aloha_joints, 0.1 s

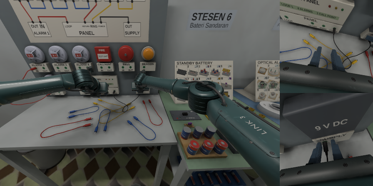R joints 93 0 -107 43 -113 51 59, 740 -27 70, 70 -1 -71, -1 -100 0, 27. L joints 102 45 -99 103 -123 65 67, 606 195 135, 71 0 -71, 0 -100 -1, 28. Torso joints 255. Base. Head -2 31. Camera 118 -4 426, 85 -3 -52, -3 -100 0
[1.775, 0.788, -1.735, 1.794, -2.146, 1.138, 1.162, 0.26, 1.621, -0.005, -1.861, 0.752, -1.976, 0.896, 1.023, 0.24, 0.255, 0.000, 0.000, 0.000, -0.034, 0.546]

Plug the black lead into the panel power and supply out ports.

[1.775, 0.788, -1.735, 1.793, -2.146, 1.137, 1.162, 0.26, 1.625, -0.003, -1.861, 0.762, -1.981, 0.892, 1.031, 0.25, 0.255, 0.000, 0.000, 0.000, -0.034, 0.546]
